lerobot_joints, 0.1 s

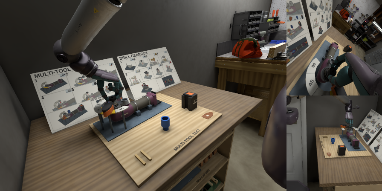R joints -21 71 13 49 134 -83 -49, 650 169 146, 0 0 -100, 3 -100 0, 25, tips 16 26 124, 24 66 125, 6 66 125, -11 43 56, -22 42 51. Torso joints 856. Base. Camera 105 313 373, 81 -44 -40, -52 -85 -12
{"j1.pos": -21.1, "j2.pos": 70.9, "j3.pos": 12.6, "j4.pos": 49.5, "j5.pos": 134.4, "j6.pos": -82.8, "j7.pos": -49.3, "grip.pos": 26, "thumb_x.pos": 16.1, "thumb_y.pos": 26.0, "thumb_z.pos": 124.3, "index_x.pos": 23.6, "index_y.pos": 65.7, "index_z.pos": 125.3, "middle_x.pos": 6.1, "middle_y.pos": 65.6, "middle_z.pos": 124.8, "ring_x.pos": -10.5, "ring_y.pos": 42.6, "ring_z.pos": 56.1, "little_x.pos": -22.1, "little_y.pos": 42.0, "little_z.pos": 50.8, "t1.pos": 855.5, "forward.pos": 0.0, "left.pos": 0.0, "turn_left.pos": 0.0}

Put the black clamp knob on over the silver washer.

{"j1.pos": -21.0, "j2.pos": 69.4, "j3.pos": 12.8, "j4.pos": 51.7, "j5.pos": 133.4, "j6.pos": -81.3, "j7.pos": -50.6, "grip.pos": 30, "thumb_x.pos": 16.1, "thumb_y.pos": 22.9, "thumb_z.pos": 124.4, "index_x.pos": 23.6, "index_y.pos": 68.7, "index_z.pos": 125.4, "middle_x.pos": 6.1, "middle_y.pos": 68.6, "middle_z.pos": 124.9, "ring_x.pos": -10.7, "ring_y.pos": 42.8, "ring_z.pos": 55.9, "little_x.pos": -21.7, "little_y.pos": 42.0, "little_z.pos": 50.7, "t1.pos": 855.6, "forward.pos": 0.0, "left.pos": -0.2, "turn_left.pos": 0.0}
